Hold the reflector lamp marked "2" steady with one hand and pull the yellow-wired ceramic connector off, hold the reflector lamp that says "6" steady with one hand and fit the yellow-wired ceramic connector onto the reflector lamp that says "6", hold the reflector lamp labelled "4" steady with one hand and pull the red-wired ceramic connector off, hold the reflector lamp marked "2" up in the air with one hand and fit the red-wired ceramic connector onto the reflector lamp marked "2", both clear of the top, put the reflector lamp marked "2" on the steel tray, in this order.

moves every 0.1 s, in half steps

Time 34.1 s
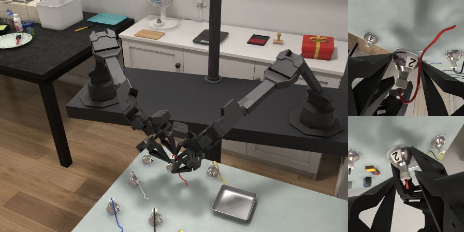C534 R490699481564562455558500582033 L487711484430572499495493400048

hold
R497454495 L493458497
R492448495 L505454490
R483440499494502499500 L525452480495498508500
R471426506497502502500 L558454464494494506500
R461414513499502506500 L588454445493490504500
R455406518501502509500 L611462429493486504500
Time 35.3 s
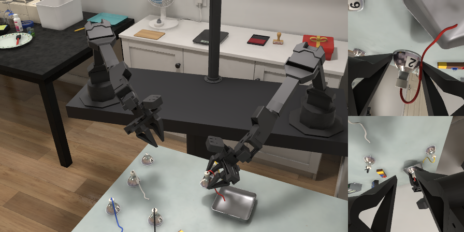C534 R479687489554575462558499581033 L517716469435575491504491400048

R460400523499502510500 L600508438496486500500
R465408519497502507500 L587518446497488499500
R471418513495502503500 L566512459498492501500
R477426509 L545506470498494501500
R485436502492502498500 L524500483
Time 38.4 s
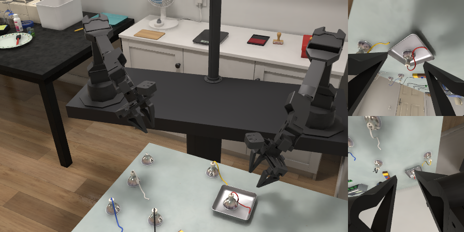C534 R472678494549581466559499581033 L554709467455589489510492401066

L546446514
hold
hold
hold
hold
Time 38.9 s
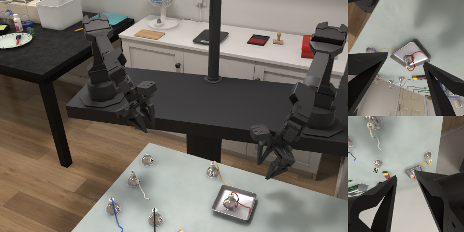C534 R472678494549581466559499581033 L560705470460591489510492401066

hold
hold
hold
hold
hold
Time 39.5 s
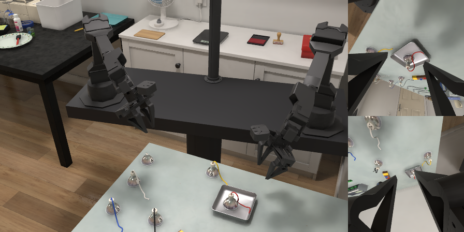C534 R472678494549580466559499581033 L560705470460591489510492401066

done
